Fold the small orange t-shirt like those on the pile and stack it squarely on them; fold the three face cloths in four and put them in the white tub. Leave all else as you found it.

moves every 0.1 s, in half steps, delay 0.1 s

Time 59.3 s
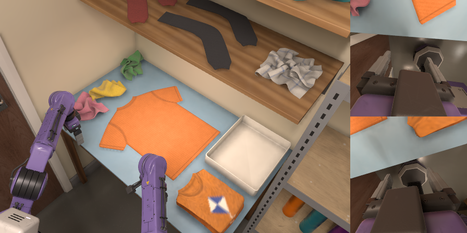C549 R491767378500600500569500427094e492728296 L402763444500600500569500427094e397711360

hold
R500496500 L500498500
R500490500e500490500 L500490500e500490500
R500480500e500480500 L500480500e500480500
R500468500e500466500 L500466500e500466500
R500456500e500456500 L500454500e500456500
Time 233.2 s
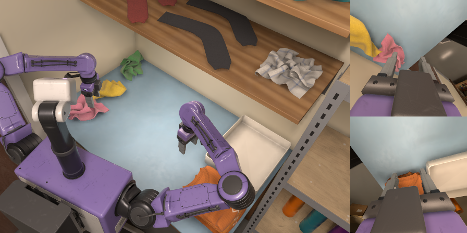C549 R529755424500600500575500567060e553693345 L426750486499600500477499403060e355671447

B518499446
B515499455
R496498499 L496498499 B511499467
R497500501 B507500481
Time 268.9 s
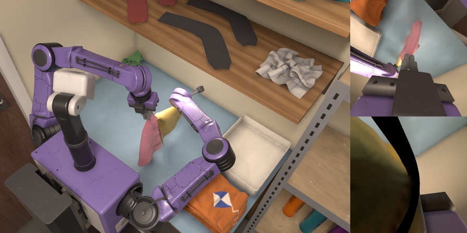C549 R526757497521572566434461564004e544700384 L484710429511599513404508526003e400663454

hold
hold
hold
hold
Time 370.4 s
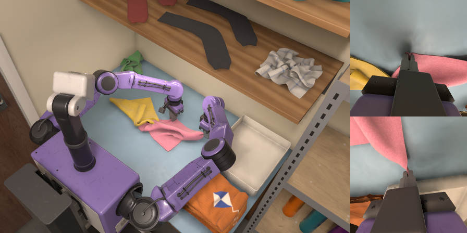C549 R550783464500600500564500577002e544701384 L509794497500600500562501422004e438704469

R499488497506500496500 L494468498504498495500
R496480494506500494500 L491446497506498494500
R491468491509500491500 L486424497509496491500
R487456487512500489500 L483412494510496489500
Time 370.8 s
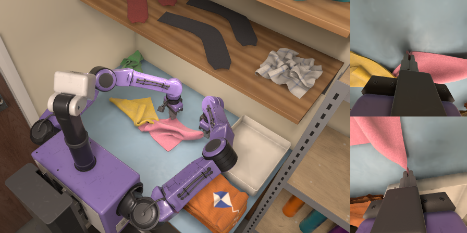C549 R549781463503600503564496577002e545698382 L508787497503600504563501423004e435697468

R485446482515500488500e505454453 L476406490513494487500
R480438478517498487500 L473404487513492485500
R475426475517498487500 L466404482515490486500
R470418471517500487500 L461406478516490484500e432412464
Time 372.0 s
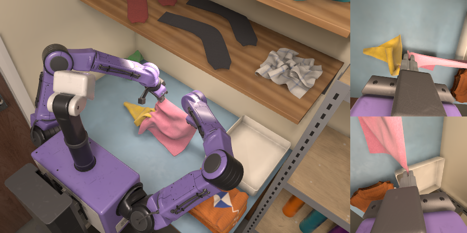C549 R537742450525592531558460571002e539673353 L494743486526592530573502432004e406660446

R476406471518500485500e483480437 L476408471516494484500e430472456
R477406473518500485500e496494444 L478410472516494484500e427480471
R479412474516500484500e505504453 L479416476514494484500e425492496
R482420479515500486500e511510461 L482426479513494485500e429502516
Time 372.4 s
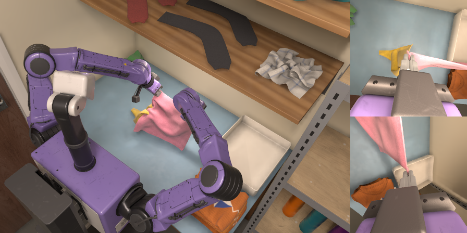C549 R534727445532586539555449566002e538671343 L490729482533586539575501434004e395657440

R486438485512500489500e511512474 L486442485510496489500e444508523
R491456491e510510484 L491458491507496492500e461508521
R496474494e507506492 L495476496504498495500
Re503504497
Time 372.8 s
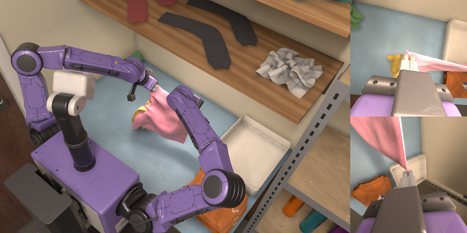C549 R532719443536582544552443564002e539673340 L488721480536583543577500436004e387658444

hold
hold
R500500500503500499500
hold
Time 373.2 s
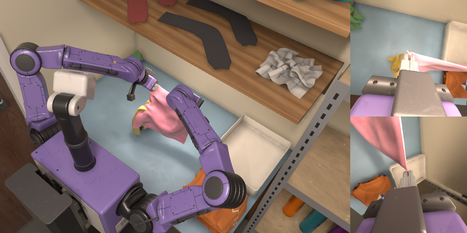C549 R532719443536582544552443564002e540673340 L488721480537582543576500436004e387658444

hold
hold
hold
hold
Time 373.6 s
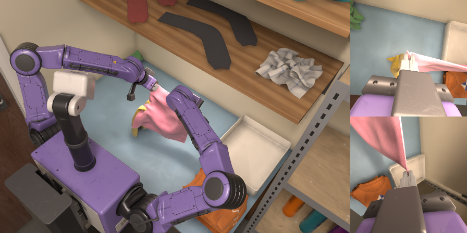C549 R532719443536582545552442563002e540673339 L488721480537582543576500436004e387658444

hold
hold
hold
hold
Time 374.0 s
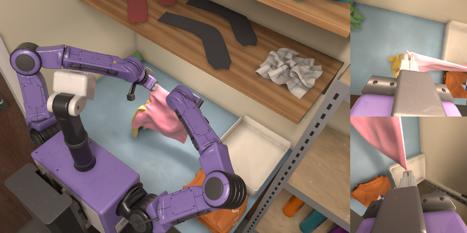C549 R532719443536582545552442563002e540673339 L488721480537582543576500436004e387658444

hold
hold
hold
hold
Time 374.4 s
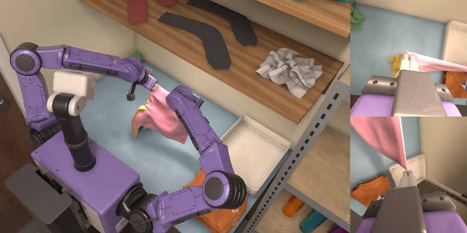C549 R532719443536582545552442563002e540673339 L488721480537582543576500436004e387658444

hold
hold
hold
hold
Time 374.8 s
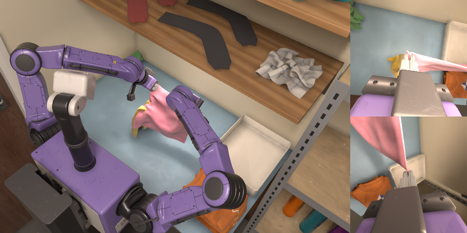C549 R532719443536582545552442563002e540673339 L488721480537582543576500436004e387658444

hold
hold
hold
hold
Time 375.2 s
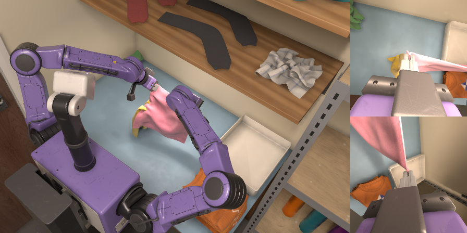C549 R532719443536582545552442563002e540673339 L488721480537582543576500436004e387658444

hold
hold
hold
hold
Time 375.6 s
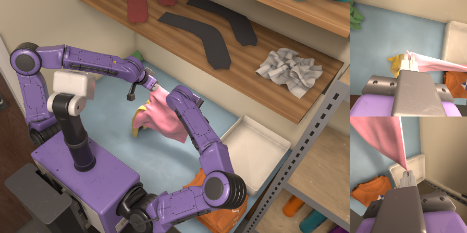C549 R532719443536582545552442563002e540673339 L488721480537582543576500436004e387658444

R491498508e503500516 L489500507e489506515
R478496520e502500530 L477500520502500501500e474516533
R457492540e489488553 L456500538e449532557
R438490559e472476571 L438500559501502503500e430548571
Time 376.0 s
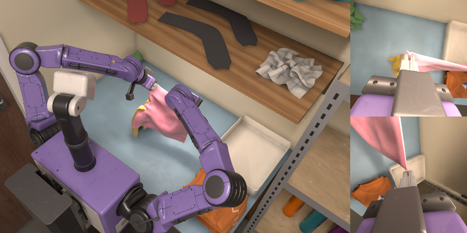C549 R529718445536582545552442563002e540673343 L485721482537582544576500435004e383660448

R423488571e455468584 L423500571501504503500e418564580
R418488574500500500500e448468586 L420500575503504503500e415574579
R427492568e448474580 L427500568505504504500e424576569
R438494559e454482569 L438500559e437570557
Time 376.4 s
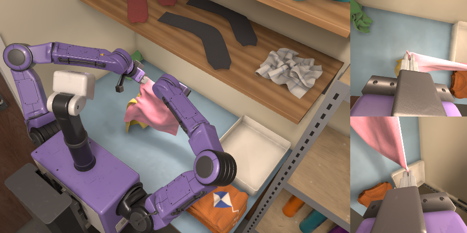C549 R517716457537582544552443563002e532668356 L473721493537582543574502433004e370671461

R453496547e463488555 L454500548505504504500e454558542
R467498535e473494542 L469500536e469544530
R484500522 L484504522503504505500e487528521
R499502508500502500500 L499510508e502518520
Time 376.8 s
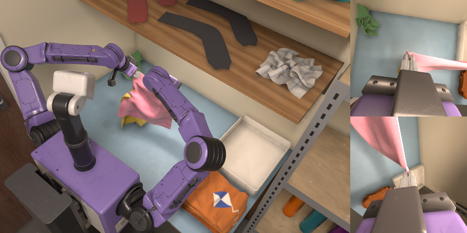C549 R511716463537582544552443563002e527667363 L467721499537582544573504432004e364679466

R520508492 L522524491501502504500e523514525
R537512479 L540540475499500504500e540506524
R551518467 L555554461497500503500e557496519
R558520458 L561560455497500503500
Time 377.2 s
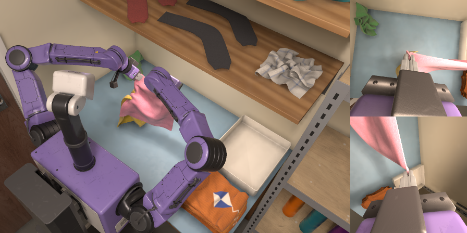C549 R515718461537582544553443563002e530668361 L472726497535583544573505431004e369680470

R558520454 L563558451495500503500
R554518453 L559550450496498501500
R549516453 L555544449494496500500
R548514451e537524447 L554542446494494500500e570480494
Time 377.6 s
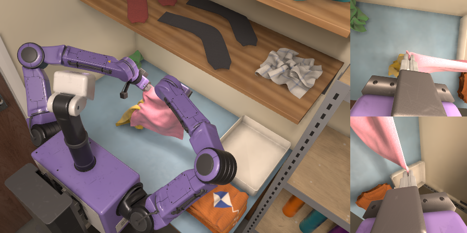C549 R524721454537582544553443563002e536670353 L482735490534584542573504432004e380676470

R549516449 L554538444494492500500e572482493
R549516447 L554536444494492500500
R547516448 L550532445
R541512453 L544528449494494498500
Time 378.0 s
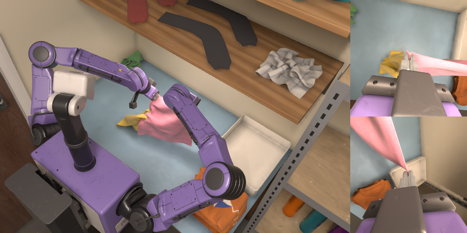C549 R532723446537582544553443563002e542675344 L490741481532586540576502435004e391673469

R530508461 L532520460
R520504473 L522512472496496499500
R511504485
L504504493
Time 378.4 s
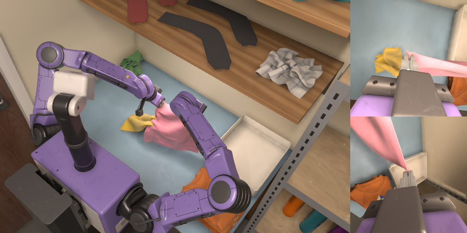C549 R536724441537582544553443563002e544678338 L495743476532586539577501436004e397672467

hold
hold
L500500500
hold
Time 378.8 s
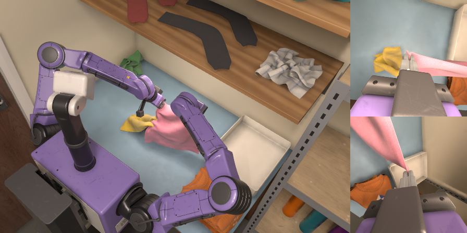C549 R536725441537582543553443563002e544678338 L495743475532586539577500436004e398672466

hold
hold
hold
hold
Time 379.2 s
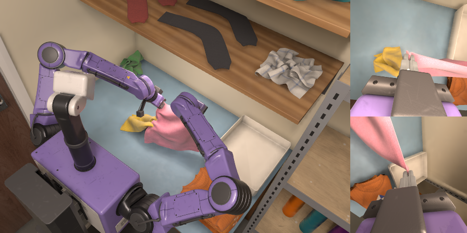C549 R536725441537582543553443563002e544678338 L495743475532586539577500436004e398672466

R503500503 L506498508
R506500506 L515494520503498497500
R512500515 L530490537508498494500e516510508
R516500520 L544488553511500491500
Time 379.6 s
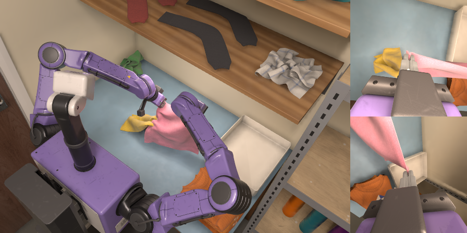C549 R537725442537582543553443563002e544678339 L497743478533586540577500436004e399672467

R518500523 L553486562515500488500
R514500522 L556486565518500485500
R511500516503498499500 L548488558520500484500
L539492547521500482500e516506503
